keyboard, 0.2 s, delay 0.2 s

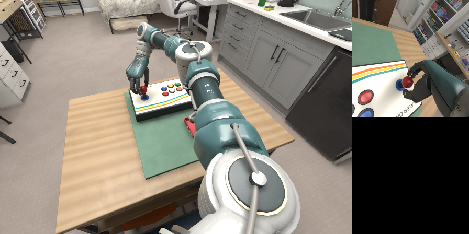R -149 439 576, -1 100 -1, -47 -1 -88, 41, tips 14 19 124, 24 75 126, 6 75 125, -10 40 66, -21 39 60. Head -56 47. Camera 556, 0 74 68, 100 0 0

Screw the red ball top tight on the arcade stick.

> a1
